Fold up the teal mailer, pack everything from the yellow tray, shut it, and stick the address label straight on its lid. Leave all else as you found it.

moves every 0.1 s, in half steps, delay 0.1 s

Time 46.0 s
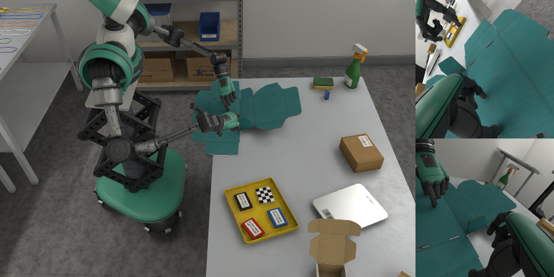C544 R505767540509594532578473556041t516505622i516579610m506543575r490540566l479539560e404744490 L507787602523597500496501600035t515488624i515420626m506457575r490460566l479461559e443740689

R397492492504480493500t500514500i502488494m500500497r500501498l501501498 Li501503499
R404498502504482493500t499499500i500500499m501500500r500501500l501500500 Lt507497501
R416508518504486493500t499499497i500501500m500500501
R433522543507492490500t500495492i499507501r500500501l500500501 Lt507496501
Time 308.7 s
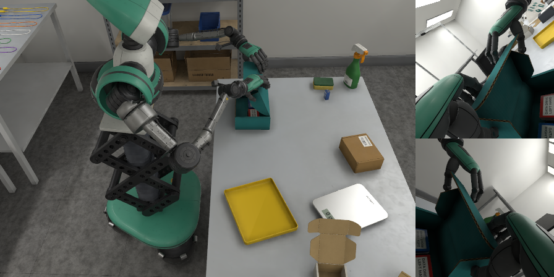C544 R540744571544585529553449568056t513509624i521581626m504580625r488576622l473577609e467734467 L543746610540585464458551575056t513490624i521419625m504420625r487425622l472423609e438733672

R477522496510484493500 L479522506490516495500
R455542493517468489500e464494446 L457542513482532492500
R445554491516460491500t501502500e477466437 L450554517483540494500
R452550493507458496500 L456550514493542496500
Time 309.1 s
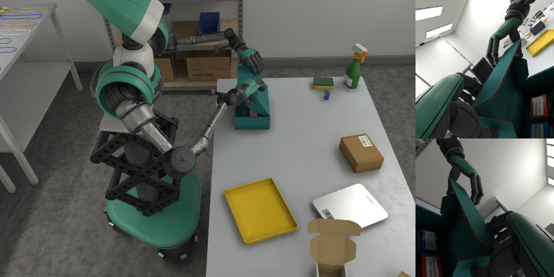C544 R534749571543580541540442571056t514510624i521582626m504580625r488576622l473577609e463734462 L537751611537580453470558576056t513490624i521418625m504420625r487425622l472423609e435738670

R462548494490462504500 L464548512511538500500
R470546495471470510500 L469546507530534505500
R473544498454478515500 L470544506548524507500
R475540499449484515500e548438531 L473542503554516507500
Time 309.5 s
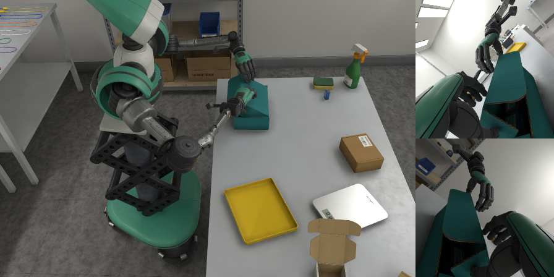C544 R527759570531586541523452584056t514510624i521582626m504580625r488576622l473577609e469717455 L529761613523586455490548587056t514490624i521417625m504420625r487425622l472423609e437739669

R482526501463490510500t501500500i500501500m500503500r500508500l500508500 L481526504537508504500t501500500i501500500m500497500r500492500l500492500
L491510503516504502500
hold
Ri501502500
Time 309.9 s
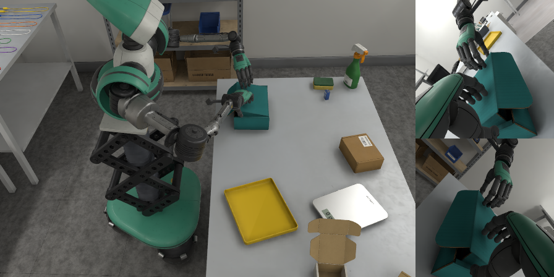C544 R523764569523594523520472594057t515511624i521582626m504583625r488582622l472584609e475708460 L526766614519594473494528596057t515489624i521417625m504418625r487418622l472416609e439733672

Ri501501500
hold
R507478499500506500500 L508480500500494500500
R520442492499518501500 L523444501503484500500
R534414493496526501500 L540418498506476500500
